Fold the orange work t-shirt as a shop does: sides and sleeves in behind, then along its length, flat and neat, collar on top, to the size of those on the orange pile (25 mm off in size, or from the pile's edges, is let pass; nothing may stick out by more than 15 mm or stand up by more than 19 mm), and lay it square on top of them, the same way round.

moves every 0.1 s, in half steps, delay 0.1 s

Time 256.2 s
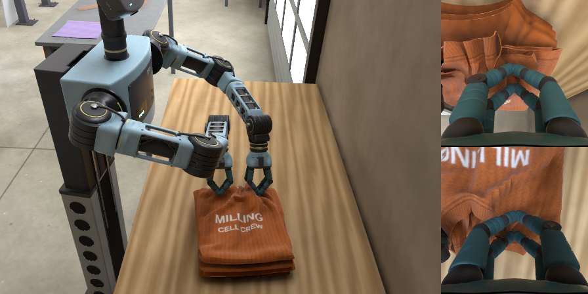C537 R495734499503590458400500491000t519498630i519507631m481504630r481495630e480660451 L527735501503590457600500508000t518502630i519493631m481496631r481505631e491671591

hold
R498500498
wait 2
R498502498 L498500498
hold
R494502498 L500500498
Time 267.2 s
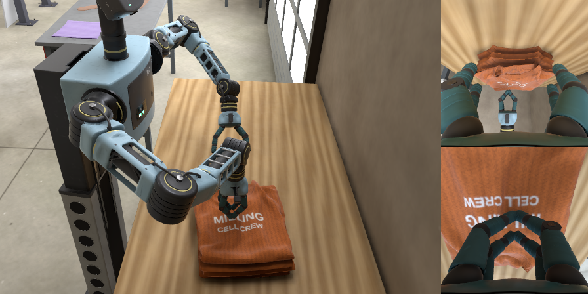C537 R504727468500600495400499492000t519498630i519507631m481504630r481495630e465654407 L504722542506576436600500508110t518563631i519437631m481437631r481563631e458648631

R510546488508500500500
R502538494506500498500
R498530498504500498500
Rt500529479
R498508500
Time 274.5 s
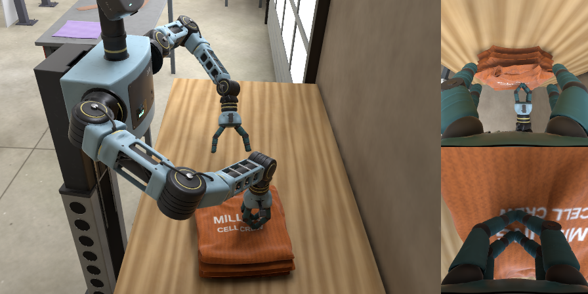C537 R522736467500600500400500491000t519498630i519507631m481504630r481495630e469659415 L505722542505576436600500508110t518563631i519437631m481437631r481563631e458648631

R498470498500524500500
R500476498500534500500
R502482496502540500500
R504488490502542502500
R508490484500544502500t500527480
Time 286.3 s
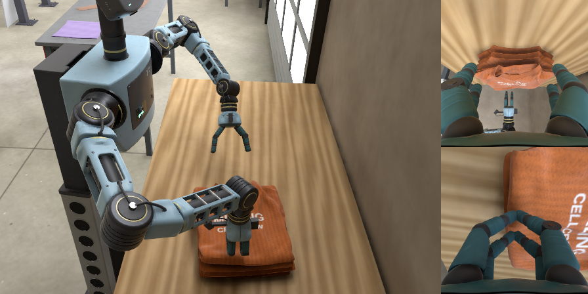C537 R504730433500600500492500600000t519498630i519507631m481504630r481495630e443656391 L504722542505576436600500508110t518563631i519437631m481437631r481563631e458648631

R488502500
hold
hold
hold
R500508500
R502516500
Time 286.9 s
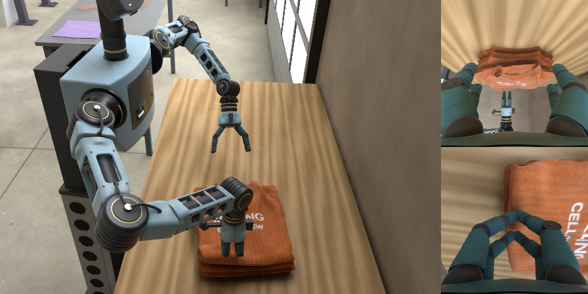C537 R502731433500600500492500600000t519498630i519507631m481504630r481495630e442655390 L505722542505576436600500508110t518563631i519437631m481437631r481563631e458648631

R500526502
R500530500
R498530500t500529479
R498526500
R498518500
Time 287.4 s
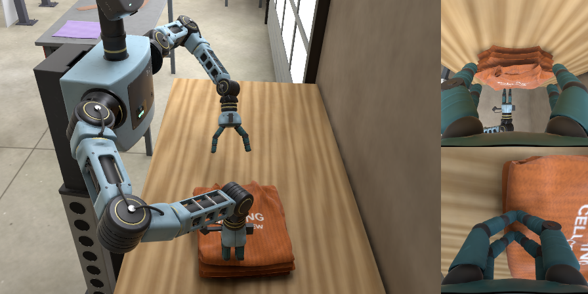C537 R502735433499600500492500600000t519498630i519507631m481504630r481495630e443657391 L505722542506576436600500508110t518563631i519437631m481437631r481563631e458648631

hold
hold
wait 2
R498504500
R498506500
R496508500
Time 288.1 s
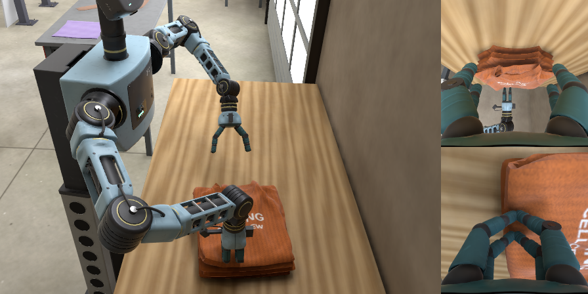C537 R502738433499600500492500600000t518498630i519507631m481504630r481495630e443658391 L504722542506576436600500508110t518563631i519437631m481437631r481563632e458648631

hold
R498508498
R498508498
hold
hold
R498508498
hold
hold
R498510498
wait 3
R496502498
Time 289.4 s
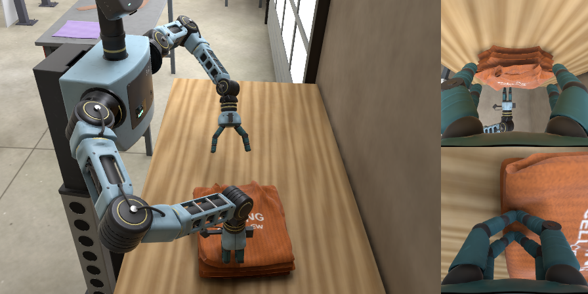C537 R502738433499600500492500600000t518498630i519507631m481504630r481495630e443659392 L504722542506576436600500508110t518563631i519437631m481437631r481563631e458648631

R496496498
R498484498
R498474500
R496468500
R494468500
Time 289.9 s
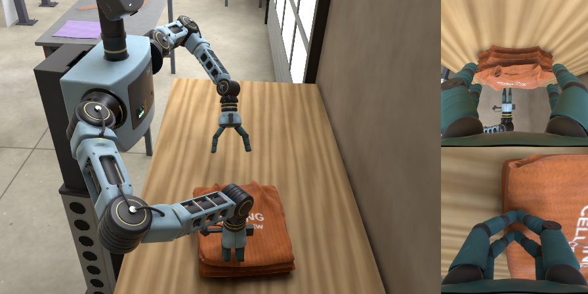C537 R502736433499600500492500600000t519498630i519507631m481504630r481495630e443658391 L505722541505576436600500508110t518563631i519437631m481437631r481563631e458648631

R488472500
R480478502
R468484502
R456486501
R448490501
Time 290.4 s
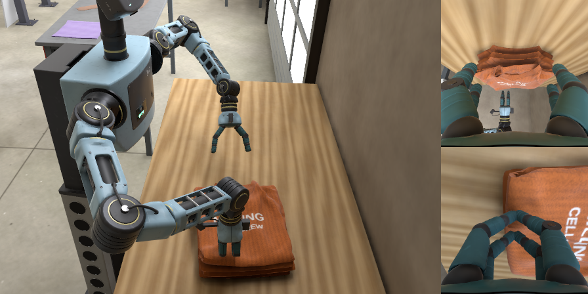C537 R499731433500600500492500600000t519498630i519507631m481504630r481495630e440656389 L505722542505576436600500508110t518563631i519437631m481437631r481563631e458648631

R446494501t500527480
R448500501
R452508501
R462516502
R474524502
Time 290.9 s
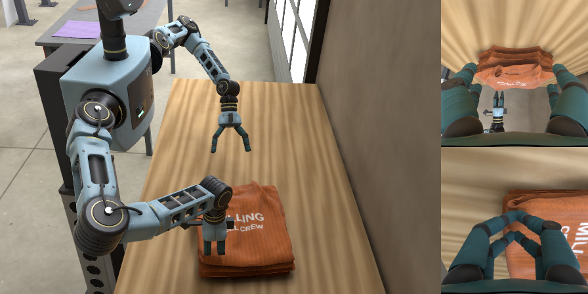C537 R488730434500600500492500600000t519498630i519507631m481504630r481495630e433654386 L504722542505576436600500508110t518563631i519437631m481437631r481563631e458648631

R484530500t500529479
R492532500
R496528500
R498522500
hold
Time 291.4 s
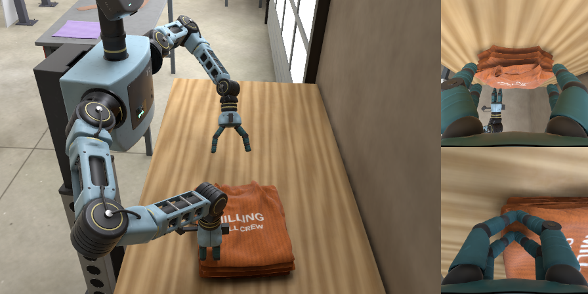C537 R486737434499600500492500600000t518498630i519507631m481504630r481495630e432656386 L505722542505576436600500508110t518563631i519437631m481437631r481563631e458648631

hold
R498502500
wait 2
R498502500
R498506500
R498508500
hold
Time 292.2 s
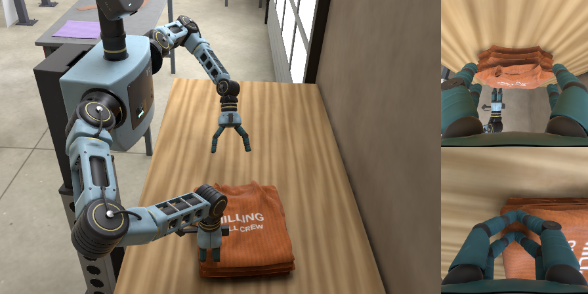C537 R486738434500600500492500600000t519498630i519507631m481504630r481495630e432656387 L504722542506576436600500508110t518563631i519437631m481437631r481563631e458648631

R498506500
R498506500
R498508500
hold
R498508500
R498510500
Rm500462466
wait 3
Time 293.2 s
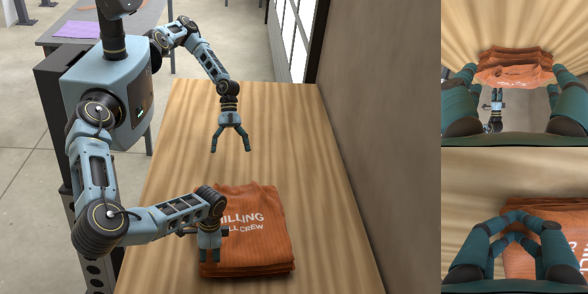C537 R486738434500600500492500600000t519498630i519507631m481504630r481495630e432656387 L504722542506576436600500508110t518563631i519437631m481437631r481563631e458648631

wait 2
R498500498
R498490498
R498476498
R498464500
R496458504
R496460506
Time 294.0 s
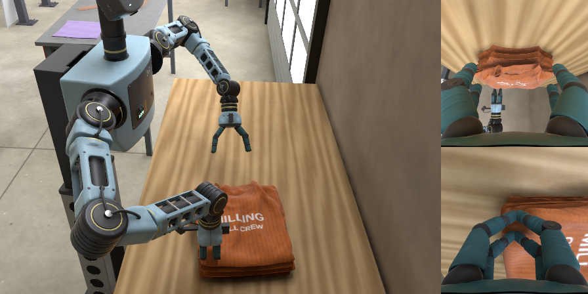C537 R486734434500600500492500600000t519498630i519507631m481504630r481495630e431655386 L505722541505576436600500508110t518563631i519437631m481437631r481563631e458648631

R496464516
R498466526
R498470540
R495476546t500527480
R493482546
